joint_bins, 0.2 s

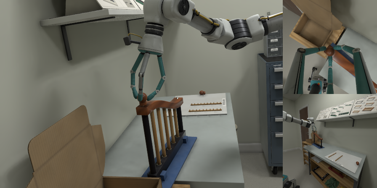R joints 74 30 -53 73 58 -95 149, 789 -257 333, 34 5 -94, -43 -88 -20, 31, tips 0 -22 199, 21 10 199, -18 13 198. Torso joints 461. Base. Camera 948 562 560, -18 -95 -25, -96 22 -14

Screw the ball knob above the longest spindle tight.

128 128 128 128 128 128 128 50 128 127 128 129 129 128 127 129 128 128 128 128 128
